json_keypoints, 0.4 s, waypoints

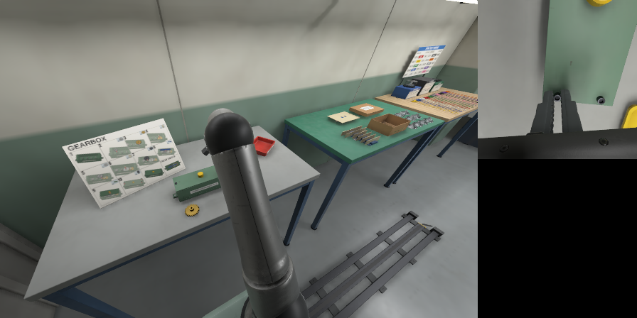R 592 -103 95, 0 0 -100, 98 19 0, 9. Base. Camera 10 112 650, 70 -35 -62, -45 -90 0
{"arm": {"points": [591.7, -102.4, 215.5, 577.9, -105.5, 95.4, 606.0, -99.9, 95.5]}, "base": [0.0, 0.0, 0.000]}

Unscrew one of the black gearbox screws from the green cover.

{"arm": {"points": [591.3, -102.7, 214.5, 587.0, -111.7, 94.5, 595.0, -93.4, 94.5]}}
